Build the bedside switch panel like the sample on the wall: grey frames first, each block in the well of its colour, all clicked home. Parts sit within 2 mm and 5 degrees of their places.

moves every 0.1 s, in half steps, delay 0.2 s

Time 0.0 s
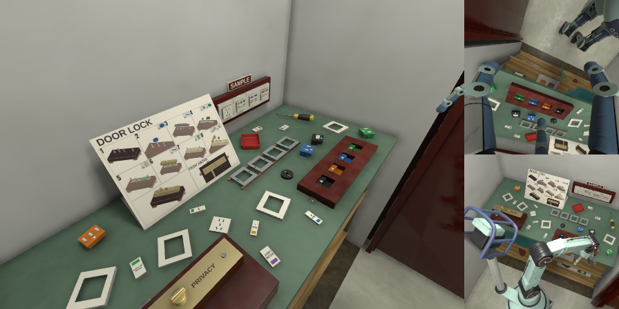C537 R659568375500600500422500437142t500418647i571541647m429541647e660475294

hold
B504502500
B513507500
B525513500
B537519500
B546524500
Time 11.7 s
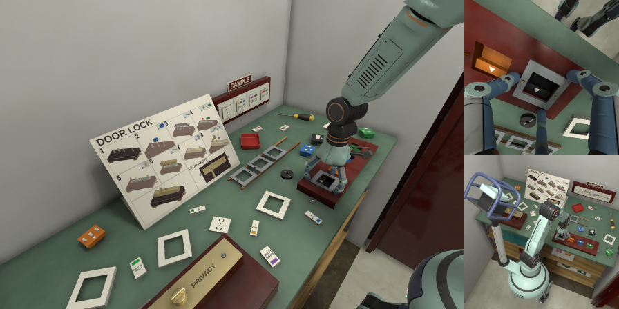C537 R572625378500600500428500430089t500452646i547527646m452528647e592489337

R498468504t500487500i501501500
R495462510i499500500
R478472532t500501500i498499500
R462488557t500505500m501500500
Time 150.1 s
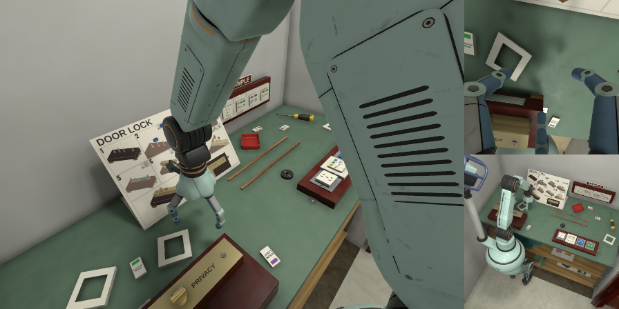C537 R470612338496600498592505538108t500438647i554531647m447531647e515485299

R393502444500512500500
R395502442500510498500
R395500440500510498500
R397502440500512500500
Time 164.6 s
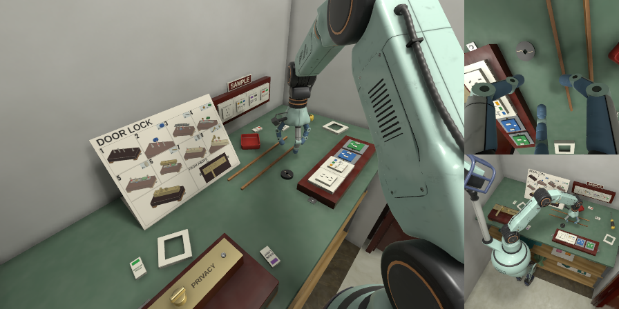C537 R552612413500600493504507600065t500460646i535521646m465520646e551504343

B504464500
B505463500
B505463500
B505462500
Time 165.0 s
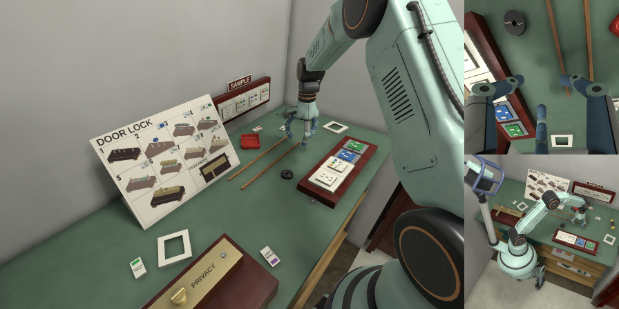C537 R563612424500600493505507600065t500460646i535521646m465520646e562504354

B504462499
B504463499
B504463500
B504466500
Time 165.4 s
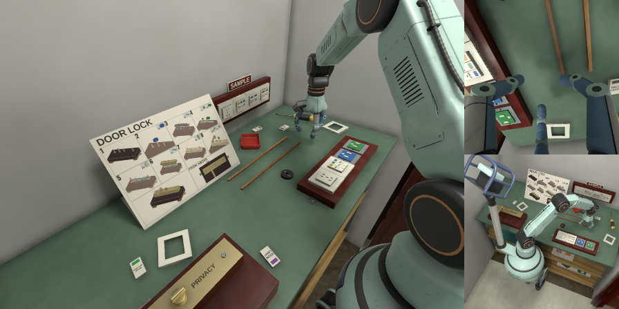C537 R575612436500600493505507600065t500460646i535521646m465520646e573504365

B504468500
B504470500
B504472500
B503475499
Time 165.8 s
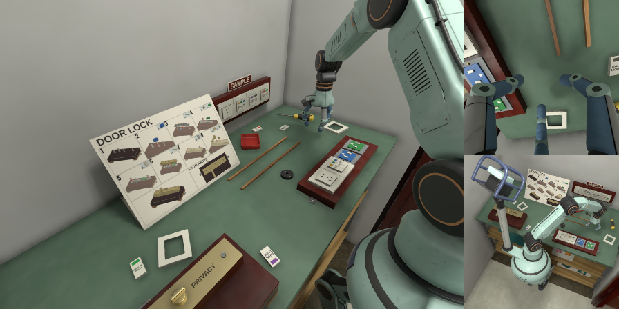C537 R585612447500600493505507600065t500460646i535521646m465520646e584504376

B502479499
B502483500
B502486500
B501490500
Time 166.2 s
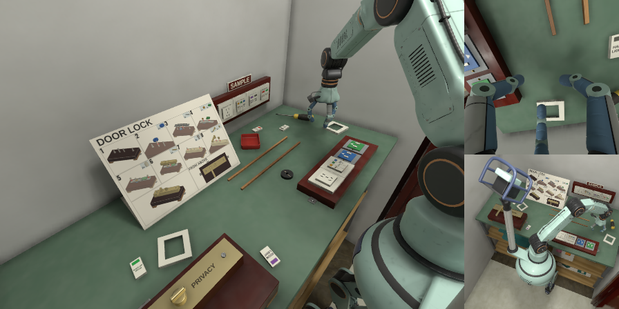C537 R593612454500600493505507600065t500460646i535521646m465520646e592504384

B501495500
hold
hold
hold
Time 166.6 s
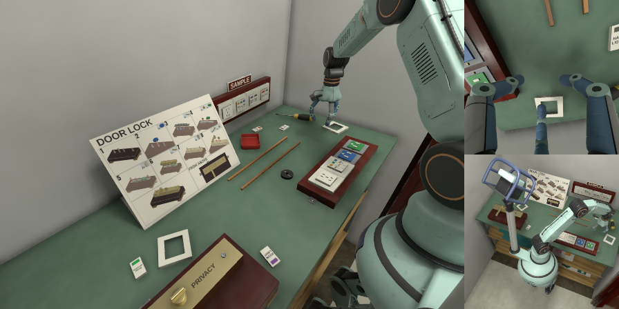C537 R595612457500600493505507600065t500460646i535521646m465520646e595504388

hold
R494502504500494500500
R481506514498484500500
R456516531496468500500
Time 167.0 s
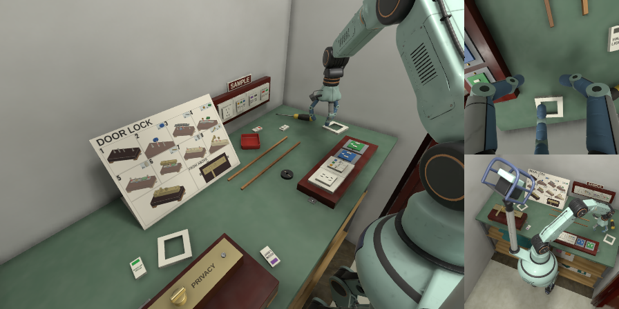C537 R595612457500600493504507600065t500460646i535521646m465520646e595504388

R432524549496452500500
R413532563496444498500
R403534568496442498500
R405536566496442498500
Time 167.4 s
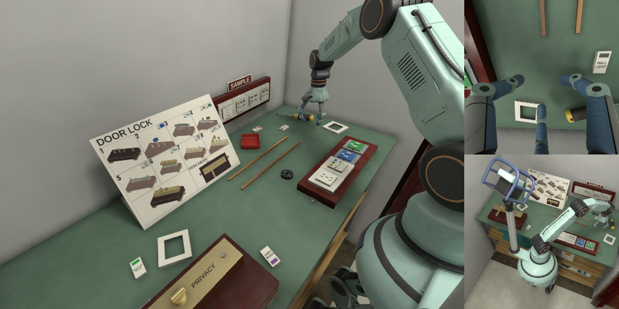C537 R584615465502599490477510597065t500460646i535521646m465520646e591511393

R418536557498446498500
R445536538498460498500
R469532520500476500500
R489518509502488500500
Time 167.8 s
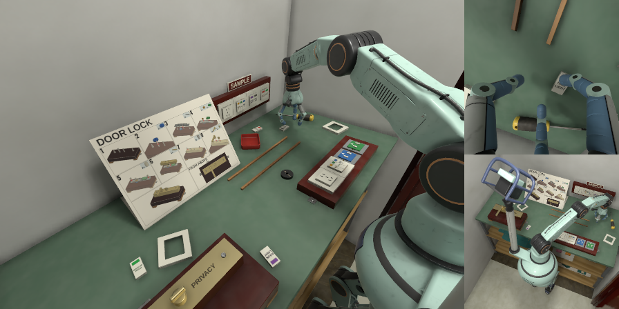C537 R565623478509599489440514579065t500460646i535521646m465520646e580534403

hold
hold
hold
hold
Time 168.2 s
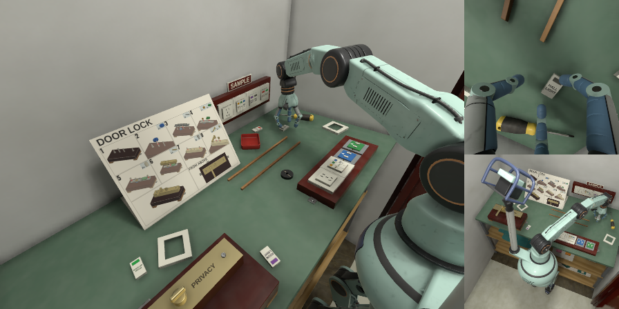C537 R563626480510599490434514574065t500460646i535521646m465520646e578542405

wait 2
R498504498500498500500
R496510498500494500500
R496520498
R496528498498498500500t500505500i496497500m505497500
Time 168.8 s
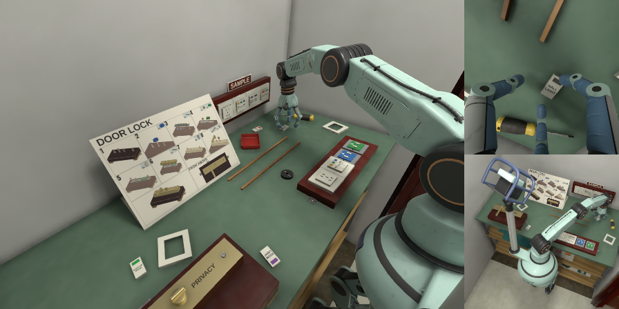C537 R563627479510599490433514573065t500460646i535521646m465520646e578542405

R498524498i492495500m509495500
R500514500t500505500i496498500m504498500
R500506500t500505500i501500500m499500500
Rt500505500i501501500m499501500
